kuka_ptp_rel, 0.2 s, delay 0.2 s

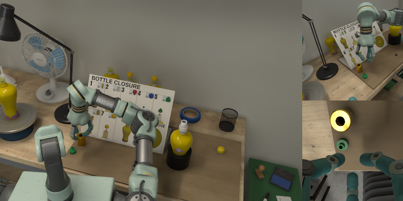R joints 93 3 -71 87 -137 129 -4, 473 81 129, 5 10 -99, -74 -67 -11, 26, tips 0 -21 147, 18 10 146, -19 11 146. L joints 25 59 58 127 -90 106 -99, 294 352 354, 65 -75 -8, -70 -64 32, 142, tips 0 82 147, 71 -41 147, -71 -41 147. Torso joints 317. Base. Camera -450 -228 1016, 81 1 -59, 5 -100 6

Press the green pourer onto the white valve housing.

R: PTP_REL {A1 -1.36, A2 -0.75, A3 -1.40, A4 -0.58, A5 0.27, A6 -2.62, A7 2.06}
R: GRIP(26.9)
L: PTP_REL {A1 -0.05, A2 -0.08, A3 0.03, A4 0.13, A5 -0.03, A6 0.00, A7 0.03}
